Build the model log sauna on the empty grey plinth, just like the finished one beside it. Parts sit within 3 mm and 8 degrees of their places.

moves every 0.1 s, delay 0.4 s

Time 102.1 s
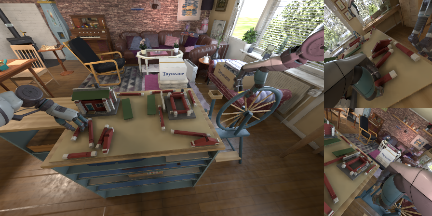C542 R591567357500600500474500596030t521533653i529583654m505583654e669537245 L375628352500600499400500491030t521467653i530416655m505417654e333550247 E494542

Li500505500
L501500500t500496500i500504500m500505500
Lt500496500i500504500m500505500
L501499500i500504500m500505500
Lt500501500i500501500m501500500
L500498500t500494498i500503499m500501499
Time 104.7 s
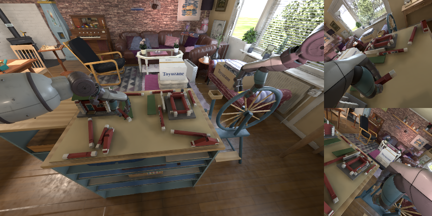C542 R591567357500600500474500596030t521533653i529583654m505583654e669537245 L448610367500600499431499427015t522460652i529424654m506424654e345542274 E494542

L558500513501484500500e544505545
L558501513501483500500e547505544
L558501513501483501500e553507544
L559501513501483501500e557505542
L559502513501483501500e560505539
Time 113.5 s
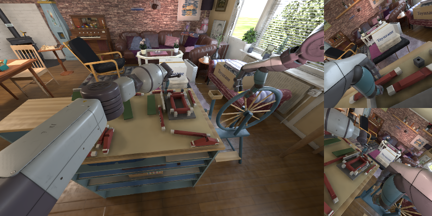C542 R591567357500600500474500596030t521533653i529583654m505583654e669537245 L506629451500600499512499401022t521463654i529420655m506421655e448558328 E494542

L500494501t502481494i500510496m500505497
L500488499500501500500t502481494i500511496m500506497
L501477495500504500500i499512496e484486502
L503469490500509500500e473482501
L505463480500518500500e459482500
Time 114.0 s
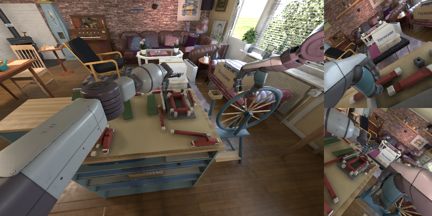C542 R591567357500600500474500596030t521533653i529583654m505583654e669537245 L506628451501600499513499401015t521461653i530425655m506425655e448557328 E494542

L508465469500527500500e449487496
L509468463500532500500e449491494
L510475462499534499500e457496493
L510481462498534499500e465500493
L511484463499534499500e472503493
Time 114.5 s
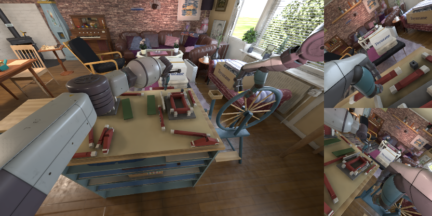C542 R591567357500600500474500596030t521533653i529583654m505583654e668537244 L507617447500600500500500400015t521460653i529425655m505425654e437551328 E494542

L511487462499534499500e477505493
L511490462499534499500
L510495462498534500500
L511498462498534500500
L511504463499534499500
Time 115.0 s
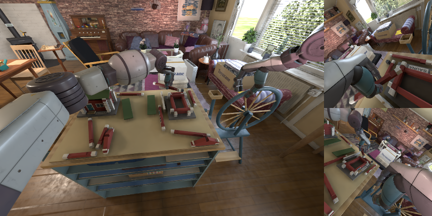C542 R591567357500600500474500596030t521533653i529583654m505583654e669537245 L512605428499600501445500416015t521460653i529425655m505425654e416549325 E494542

L510511464499532499500e502517498
L508519470499527500500e505516499
L506524478499520500500e506516499
L504525487498512500500
L502518494
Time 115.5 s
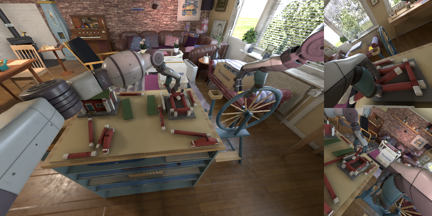C542 R591567357500600500474500596030t521533653i529583654m505583654e669537245 L517602409500600501408500462015t521460653i529425655m505425654e411555323 E494542

L501508498499502500500
L500503499
hold
hold
L500501500500500499500
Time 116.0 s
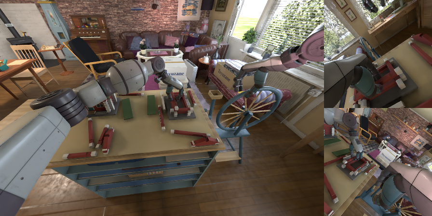C542 R591567357500600500474500596030t521533653i529583654m505583654e669537245 L519612399500600500400500491015t521460653i529425655m505425654e413562322 E494542

L500502500501501498500
L499504499501501498500
L499505499501501498500
L499506500
L500506500
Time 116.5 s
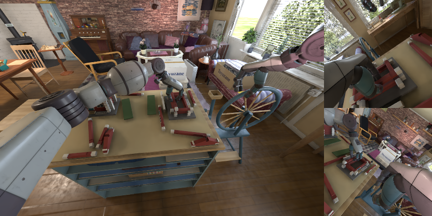C542 R591567357500600500474500596030t521533653i529583654m505583654e669537245 L520613399501600500400501492015t521460653i529425655m505425654e413563322 E494542

L500506500
L500506500
L500505500t501483495m501506498
L500503500
hold
